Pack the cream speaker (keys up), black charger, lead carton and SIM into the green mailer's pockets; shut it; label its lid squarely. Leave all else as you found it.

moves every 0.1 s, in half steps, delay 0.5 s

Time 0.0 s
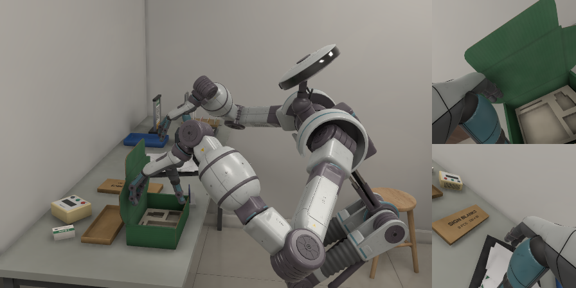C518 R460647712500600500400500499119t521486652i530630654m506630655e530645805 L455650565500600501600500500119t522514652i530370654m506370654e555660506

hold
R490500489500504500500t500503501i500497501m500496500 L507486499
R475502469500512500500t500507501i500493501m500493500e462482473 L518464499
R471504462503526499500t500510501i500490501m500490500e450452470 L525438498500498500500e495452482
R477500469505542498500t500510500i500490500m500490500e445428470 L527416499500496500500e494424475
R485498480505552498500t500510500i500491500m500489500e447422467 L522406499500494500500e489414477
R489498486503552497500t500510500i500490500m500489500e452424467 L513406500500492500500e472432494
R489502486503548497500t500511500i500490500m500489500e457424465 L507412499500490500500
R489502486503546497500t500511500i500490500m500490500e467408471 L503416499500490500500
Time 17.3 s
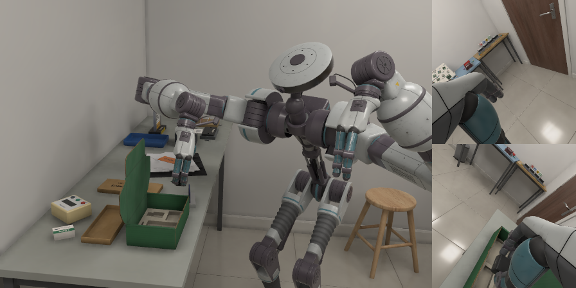C518 R470649602488599509488507401033t521531653i530584654m506585654e428597726 L581595510500600500545500589119t522514652i530370654m506370654e674621535

hold
hold
R489516499500498500500
R479532501e502508505
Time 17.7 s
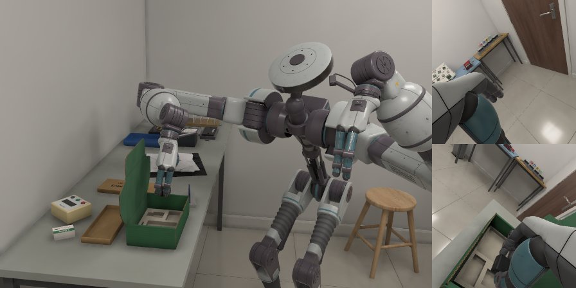C518 R457658603488599509488507401033t522531653i530584654m506585654e428604732 L580595510500600500545500589119t522514652i530370654m506370654e674621535

R476546504502498501500e500510509
R480550504e501512507
R487550505
R491542505
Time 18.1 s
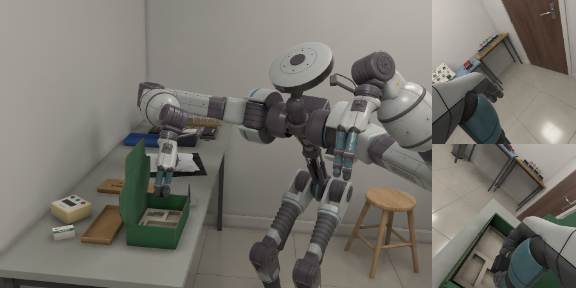C518 R457658603487599508488507401033t522531653i530584654m506584654e428604733 L581595510500600500545500589119t522514652i530370654m506370654e674621535

R496536505
R498530504
R499518502
hold
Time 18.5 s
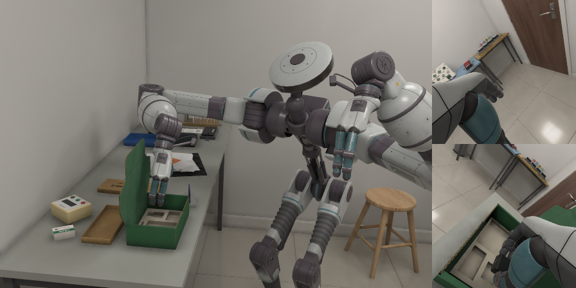C518 R452669604487599509489508401033t522531653i530584654m506584654e428607735 L581595510500600500545500589119t522514652i530370654m506370654e674621535

hold
hold
R502504501
R501508503497498501500
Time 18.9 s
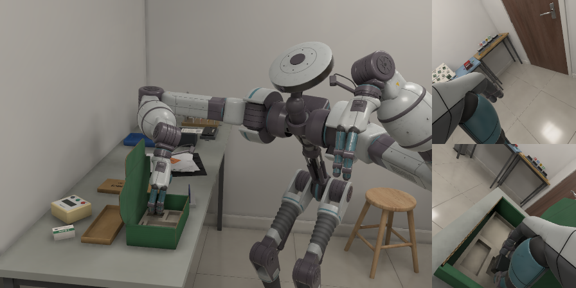C518 R451676605487599509489508401033t522531653i530584654m506584654e428610736 L581595510500600500545500589119t522514652i530370654m506370654e674621535

R499512502
R500512500
R501512498
R501510498
R500510500
R500500500
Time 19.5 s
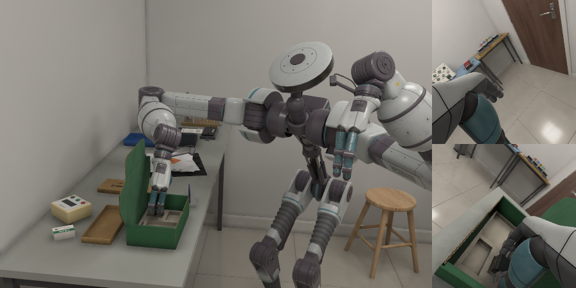C518 R451677605486599508490507401033t522531653i530584654m506584654e428610736 L581595510500600500545500589119t522514652i530370654m506370654e674621535

hold
hold
hold
hold
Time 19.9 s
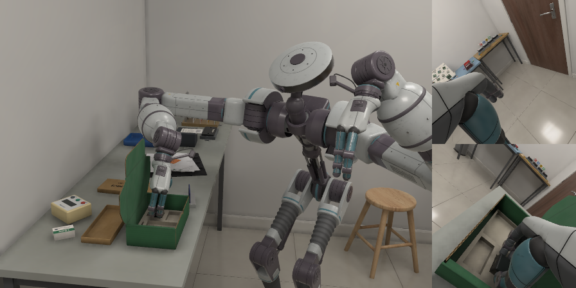C518 R451680605486599508490506401033t522531653i530584654m506584654e428611736 L581595510500600500545500589119t522514652i530370654m506370654e674621535

Rt500512498m501496499
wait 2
Ri499493499
R498500499t500505499i500497500m500498500
Rt501500500i501500500m500499500
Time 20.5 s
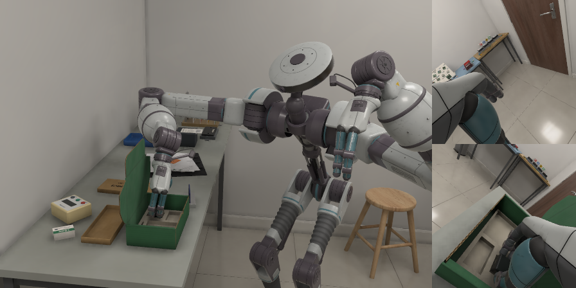C518 R451679605486599508490506401033t522530653i530584654m506584654e428612736 L581595510500600500545500589119t522514652i530370654m506370654e674621535

R499500497t500499500i500500499m500501500
Ri500501500
Rt500500499i500501500m500501500
Rt500501500
